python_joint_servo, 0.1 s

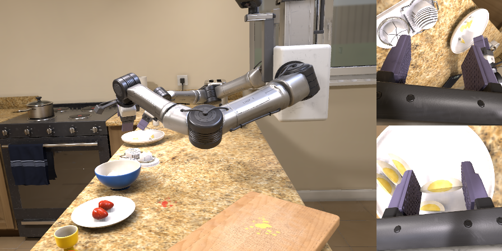R joints 63 36 -64 90 -140 74 50, 676 -210 75, 60 0 -80, 0 -100 0, 53. L joints 70 33 -53 81 -96 78 65, 659 160 184, 26 -54 -80, 35 -72 60, 67. Torso joints 445. Base. Camera 337 1318 442, 7 -97 -24, -100 -6 -5
right.servo_j([1.098, 0.621, -1.115, 1.572, -2.443, 1.292, 0.867])
right.gripper.move(0.053)
left.servo_j([1.225, 0.578, -0.926, 1.407, -1.680, 1.367, 1.134])
left.gripper.move(0.067)
torso.move(0.445)
base.move(0.000, 0.000, 0.000)

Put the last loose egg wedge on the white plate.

right.servo_j([1.094, 0.620, -1.116, 1.570, -2.446, 1.288, 0.868])
right.gripper.move(0.052)
